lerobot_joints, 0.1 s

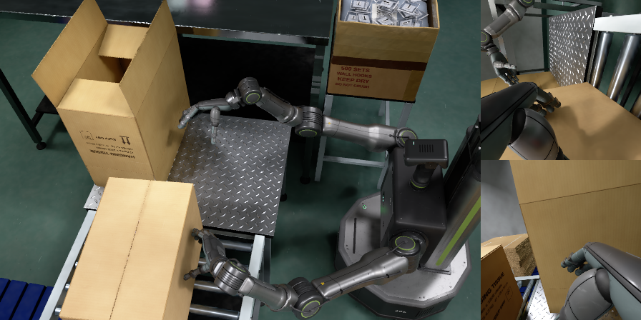R joints 108 13 36 26 -76 54, 881 35 903, 31 65 -69, 95 -27 18, 114, tips 18 -13 147, 25 124 148, 5 125 149, -15 125 145, -33 123 122. L joints 84 55 51 -102 100 79, 796 471 795, 80 -1 -60, 7 99 8, 114, tips 22 14 147, 25 -124 148, 5 -125 149, -16 -125 145, -33 -123 122. Torso joints 97. Camera 464 1088 2172, 15 -59 -79, -98 -19 -4
{"right_j1.pos": 108.3, "right_j2.pos": 13.3, "right_j3.pos": 36.5, "right_j4.pos": 26.3, "right_j5.pos": -75.8, "right_j6.pos": 53.7, "right_grip.pos": 100, "right_thumb_x.pos": 17.6, "right_thumb_y.pos": -12.8, "right_thumb_z.pos": 146.9, "right_index_x.pos": 25.1, "right_index_y.pos": 124.1, "right_index_z.pos": 148.4, "right_middle_x.pos": 4.7, "right_middle_y.pos": 124.7, "right_middle_z.pos": 149.1, "right_ring_x.pos": -14.9, "right_ring_y.pos": 125.1, "right_ring_z.pos": 144.7, "right_little_x.pos": -33.4, "right_little_y.pos": 123.0, "right_little_z.pos": 122.4, "left_j1.pos": 83.8, "left_j2.pos": 54.9, "left_j3.pos": 51.3, "left_j4.pos": -101.7, "left_j5.pos": 99.7, "left_j6.pos": 78.6, "left_grip.pos": 100, "left_thumb_x.pos": 21.6, "left_thumb_y.pos": 13.6, "left_thumb_z.pos": 146.9, "left_index_x.pos": 25.1, "left_index_y.pos": -124.3, "left_index_z.pos": 148.4, "left_middle_x.pos": 4.8, "left_middle_y.pos": -124.5, "left_middle_z.pos": 149.1, "left_ring_x.pos": -15.6, "left_ring_y.pos": -124.8, "left_ring_z.pos": 144.8, "left_little_x.pos": -33.4, "left_little_y.pos": -123.0, "left_little_z.pos": 122.4, "t1.pos": 96.7}

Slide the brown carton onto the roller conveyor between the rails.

{"right_j1.pos": 108.4, "right_j2.pos": 13.3, "right_j3.pos": 35.9, "right_j4.pos": 26.3, "right_j5.pos": -75.4, "right_j6.pos": 53.5, "right_grip.pos": 100, "right_thumb_x.pos": 17.6, "right_thumb_y.pos": -12.8, "right_thumb_z.pos": 147.0, "right_index_x.pos": 25.1, "right_index_y.pos": 124.1, "right_index_z.pos": 148.4, "right_middle_x.pos": 4.7, "right_middle_y.pos": 124.6, "right_middle_z.pos": 149.1, "right_ring_x.pos": -14.9, "right_ring_y.pos": 125.1, "right_ring_z.pos": 144.7, "right_little_x.pos": -33.4, "right_little_y.pos": 123.0, "right_little_z.pos": 122.4, "left_j1.pos": 84.8, "left_j2.pos": 54.5, "left_j3.pos": 48.8, "left_j4.pos": -101.6, "left_j5.pos": 100.1, "left_j6.pos": 75.9, "left_grip.pos": 91, "left_thumb_x.pos": 4.6, "left_thumb_y.pos": 5.6, "left_thumb_z.pos": 146.9, "left_index_x.pos": 25.1, "left_index_y.pos": -124.4, "left_index_z.pos": 148.3, "left_middle_x.pos": 4.8, "left_middle_y.pos": -124.5, "left_middle_z.pos": 149.1, "left_ring_x.pos": -15.4, "left_ring_y.pos": -124.4, "left_ring_z.pos": 144.9, "left_little_x.pos": -33.3, "left_little_y.pos": -123.0, "left_little_z.pos": 122.4, "t1.pos": 96.8}
